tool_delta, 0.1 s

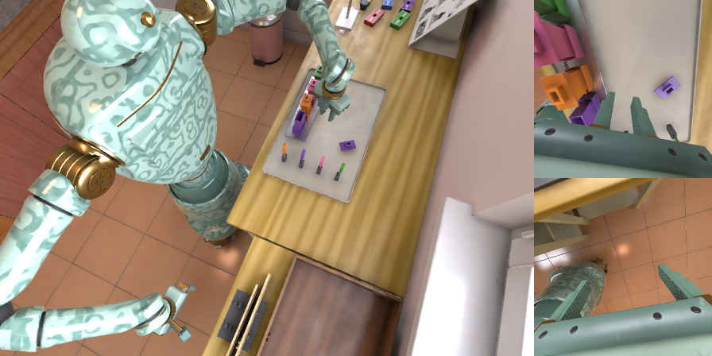R -326 902 -58, 0 100 0, -45 0 -90, 110. L 148 809 544, -1 100 1, 66 1 -75, 27. Base. Camera 1696, -7 93 36, 100 7 0

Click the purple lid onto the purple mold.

R500500500 L503534515499500519500 B500500500
